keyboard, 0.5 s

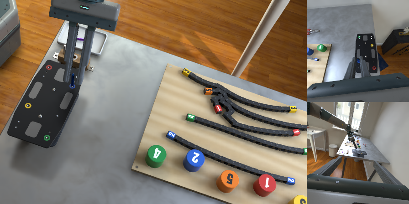R -464 596 703, 87 30 -40, -38 -12 -92, 128. L -23 754 527, -8 82 -56, -99 0 13, 15. Camera 839, 16 83 53, 98 -19 0

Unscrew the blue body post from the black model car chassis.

L> e8 x15
